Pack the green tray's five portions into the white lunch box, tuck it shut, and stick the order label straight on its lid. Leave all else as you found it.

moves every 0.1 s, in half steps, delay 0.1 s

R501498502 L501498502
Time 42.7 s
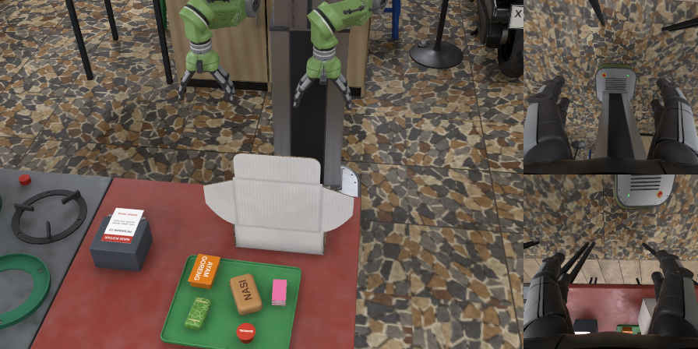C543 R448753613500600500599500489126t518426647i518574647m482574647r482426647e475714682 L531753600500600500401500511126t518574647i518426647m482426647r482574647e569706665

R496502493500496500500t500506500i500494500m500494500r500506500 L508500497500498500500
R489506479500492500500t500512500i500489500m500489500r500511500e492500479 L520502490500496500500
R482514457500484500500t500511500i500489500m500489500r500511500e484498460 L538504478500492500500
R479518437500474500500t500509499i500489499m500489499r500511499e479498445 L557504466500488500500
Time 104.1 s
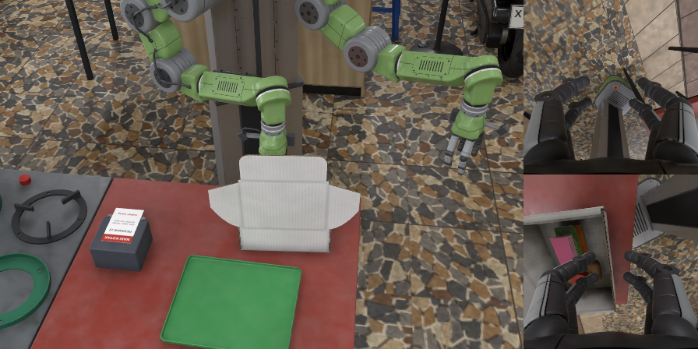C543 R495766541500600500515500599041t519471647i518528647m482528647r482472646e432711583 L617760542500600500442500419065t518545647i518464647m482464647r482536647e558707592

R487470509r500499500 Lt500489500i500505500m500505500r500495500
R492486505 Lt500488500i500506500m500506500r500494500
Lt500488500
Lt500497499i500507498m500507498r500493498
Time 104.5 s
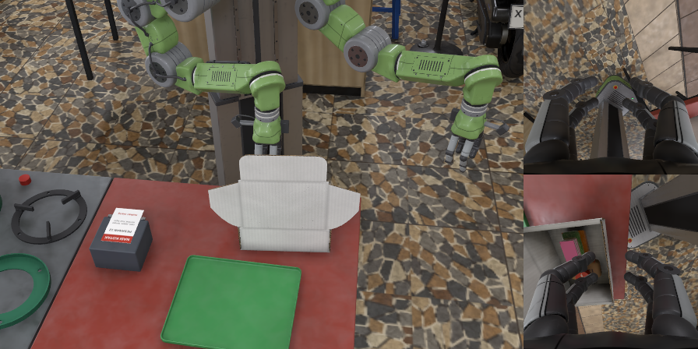C543 R492758542500600500515500599042t519471647i518529647m482529647r482471646e430709585 L617759542500600500442500419043t518532647i518473647m482473647r482527647e558707592

Lt500488496i500521493m500521493r500479493
Lt500498500i500502500m500502500r500498500 B499500499
Lt500489498i500511497m500511497r500489497 B495504491
L498498501t500502502i500490503m500490503r500510503 B486510477
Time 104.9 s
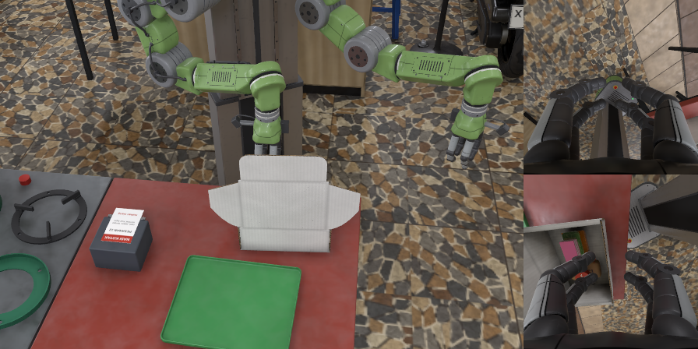C543 R492759542500600500515500599042t519471647i518529647m482529647r482471646e430709585 L617759542500600500442500419018t518521645i518487643m482487643r482513643e558707592

Li500492502m500492502r500508502 B476517461
B467524448
B462529437
B458532431
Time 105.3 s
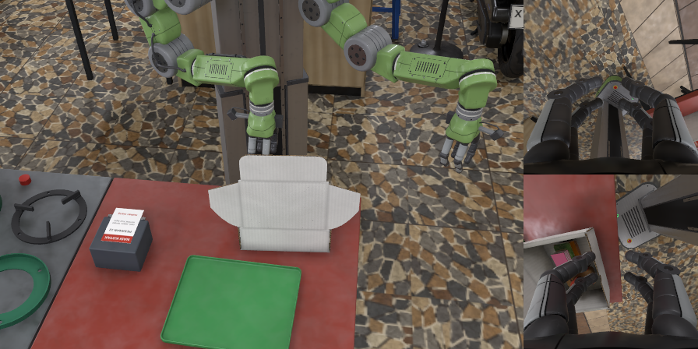C543 R489759552500600501525499597042t519471647i518529647m482529647r482471646e431709602 L612759539500600500434500425028t518523647i518479646m482479646r482521646e560707596

B458532430
B459531433
B464527439
B471522451
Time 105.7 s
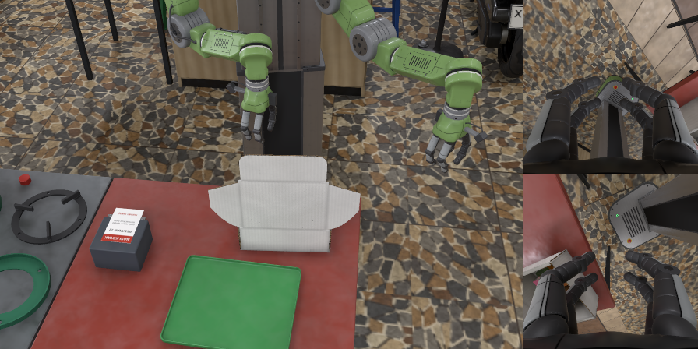C543 R486758577500600500544500590042t519471647i518529647m482529647r482471646e440709635 L605759539500600499420500440030t518523647i518477647m482477647r482523647e564707603

B479516465
B489508482
hold
hold
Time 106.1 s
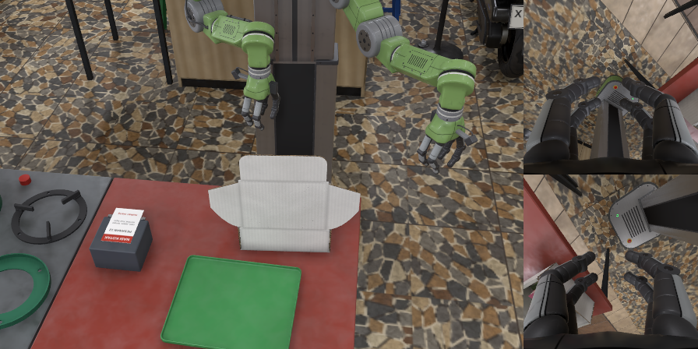C543 R488758589499600500554500584042t519471647i518529647m482529647r482471646e447709652 L601759538500600499414499449030t518523647i518477647m482477647r482523647e567707606

hold
hold
hold
hold
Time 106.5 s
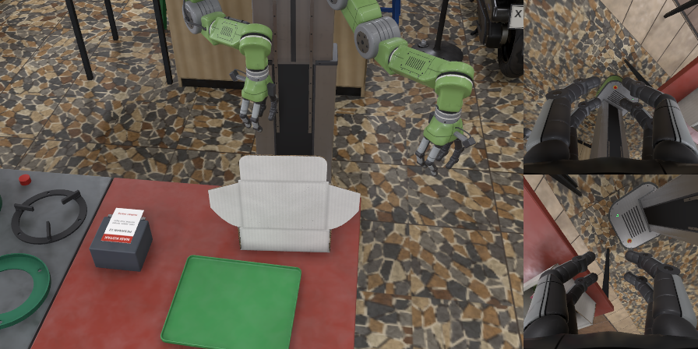C543 R486759587500600501554500584042t519471647i518529647m482529647r482471646e447709652 L600759536500600500414500449030t518523647i518477647m482477647r482523647e567707606

hold
hold
hold
R496500498i500499500m500499500 L496498498
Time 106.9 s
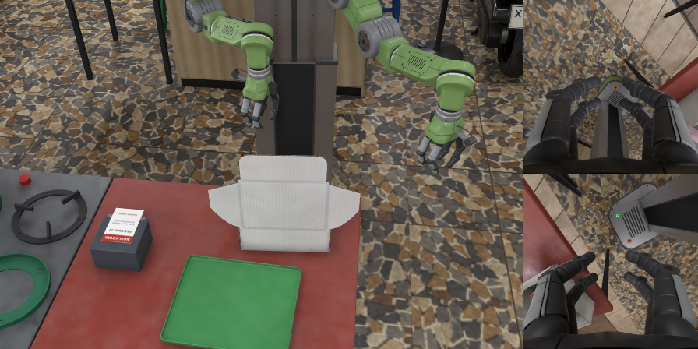C543 R487758588500600500554500584042t519471647i518529647m482529647r482471646e447709652 L601759537500600499414499449030t518523647i518477647m482477647r482523647e567707606

R489498486499498498500t500505500i500495500m500495500r500505500 L491496494501496502500
R479494471498494497500 L484494486502490503500
R465490449498490494500t500505500i500495500m500495500 L474490474503482505500
R453488430497488492500i500496499m500496499r500503499 L463486464504476507500
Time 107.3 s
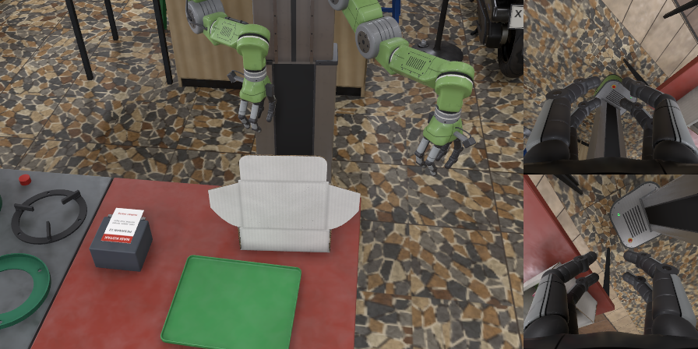C543 R484758585501600500552500585035t519474647i518525647m482525647r482474646e449710652 L599759536499600500416499446030t518523647i518477647m482477647r482523647e567707605

R443486418496486490500t500507498i500490497m500490497r500509498 L456484457505472508500
R440484413496486490500t500501500i500499500m500499500r500501500 L451484453506470510500
R438484411496486490500i500502501m500502501 L450482451505470511500
R438484411494484490500t500497501 L451482453505470511500
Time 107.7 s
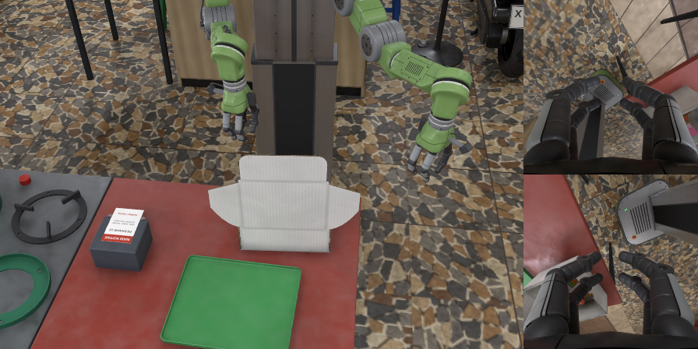C543 R474755568508600499543497590022t519480646i518518645m482518645r482480645e459713642 L590756527493600504428497431030t518523647i518477647m482477647r482523647e568705596

R440484413494484490500 L451482453505470511500
R440482413495484492500 L449480454505468511500
R441482412495486492500 L450480456505468511500
R443482411494486490500 L452482455505470511500
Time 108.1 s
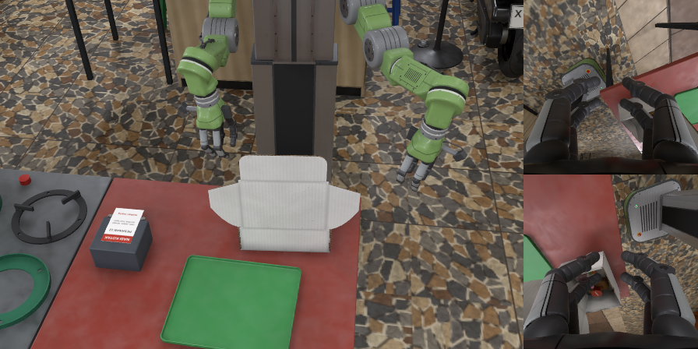C543 R461752549517599498532496595029t519477646i518523647m482523647r482477646e460712624 L579752516484599506446496416030t518523647i518477647m482477647r482523647e569703586

R448484407494484490500 L449482454506470510500
R454482406495484492500 L449482454506470510500
R463482401494484490500 L449482454504468510500
R471482400494484490500 L453482456504468510500
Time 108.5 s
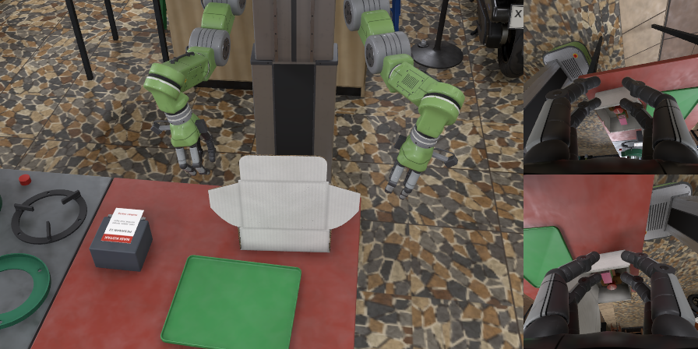C543 R450749529525597498521497598030t519477646i518523647m482523647r482477646e454708602 L568749506475597506466498406030t518523647i518477647m482477647r482523647e568701577

R484482404494486490500 L455482460504472510500
R495482411495488492500 L461484465504476510500
R504486431494492494500 L472488475503482508500
R508490457495494496500 L483490485500488504500
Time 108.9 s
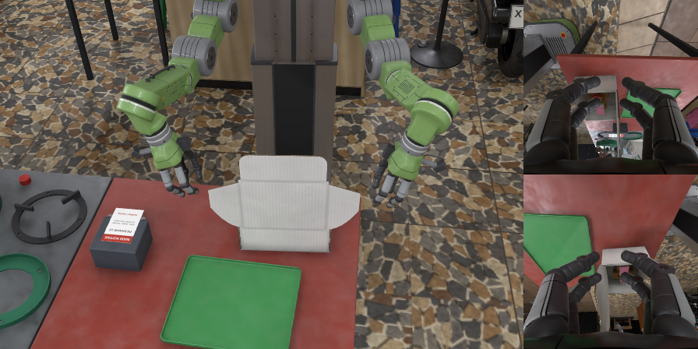C543 R445746508533594499510498599030t519477646i518523647m482523647r482477646e447701582 L558746497468595504487500401030t518523647i518477647m482477647r482523647e567701570

R507494481 L492494495499492503500
L497496502
R502496503
hold
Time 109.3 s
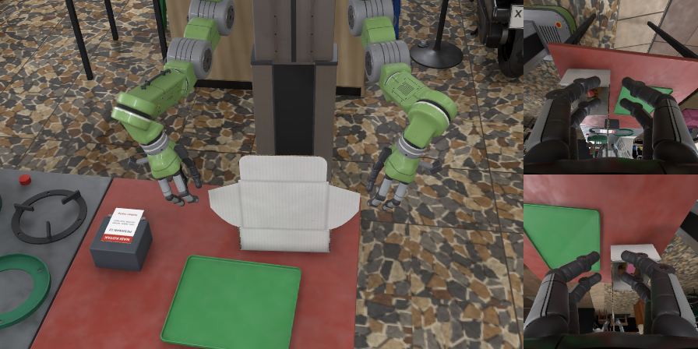C543 R446745502535594498507499600030t519477646i518523647m482523647r482477646e445699577 L555745494466594503494500400030t518523647i518477647m482477647r482523647e567701568

hold
hold
L503500501
hold
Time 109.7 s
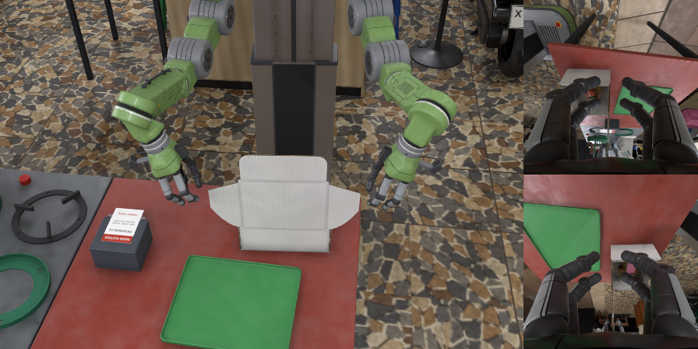C543 R446745502534594498507500600030t519477646i518523647m482523647r482477646e446699577 L555745494466594502493500400030t518523647i518477647m482477647r482523647e567701568

hold
hold
R512498504t500505500i500495500m500495500r500504500 L488498508t500495500i500505500m500505500r500495500
R528498503 L475498509500502500500
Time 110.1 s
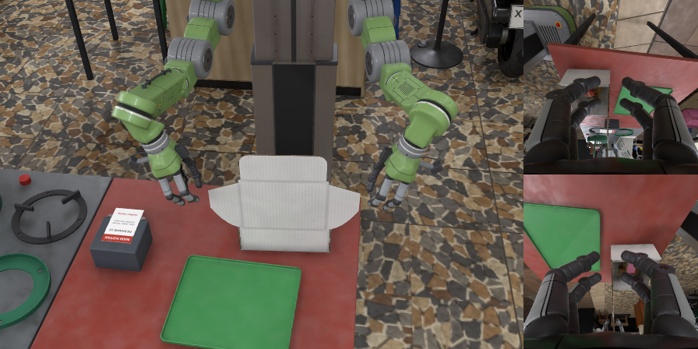C543 R446745502534594498507500600030t519477646i518523647m482523647r482477646e446699577 L555745494466594502494500400030t518523647i518477647m482477647r482523647e566701568

R546498501t500505500i500494500m500495500r500504500 L456498509t500495500i500505500m500505500r500495500
R559498500t500505500i500494500m500495500r500504500 L442496509t500495500i500505500m500505500r500495500
R564498500t500505500i500494500m500495500r500504500 L437498509t500495500i500505500m500505500r500495500
R561498499t500505500i500494500m500495500r500504500 L440498507t500495500i500505500m500505500r500495500
